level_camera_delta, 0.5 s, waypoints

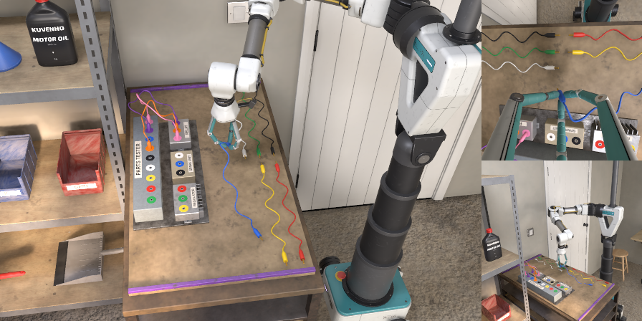R -22 1115 1217, 5 99 15, -33 15 -93, 8, tips 0 -13 198, 9 5 198, -8 4 198. Base. Camera 1229, 1 70 72, 100 -2 0

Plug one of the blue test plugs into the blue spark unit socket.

R408474504464580529496t500510496i480489491m519494493 B500500500
